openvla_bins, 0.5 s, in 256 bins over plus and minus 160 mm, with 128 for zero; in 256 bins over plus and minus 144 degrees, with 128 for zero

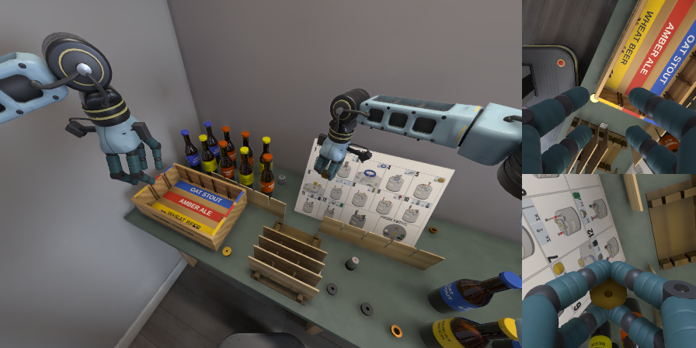R 208 -3 588, 0 71 71, -66 53 -53, 0, tips 20 -4 130, 19 7 130, -19 4 129, -19 -5 129. L -263 -5 423, 0 70 71, 0 -71 70, 30, tips 18 23 131, 19 -23 131, -19 -23 131, -19 23 131. Base. Head 0 45. Camera 1369, 0 -70 -71

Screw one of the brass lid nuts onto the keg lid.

129 128 128 128 128 128 0 128 128 128 128 128 128 128 128 128 128 128 128 129 128 128 128 128 128 71 128 128 128 128 128 128 128 128 128 128 128 128 43 54 122 128 128
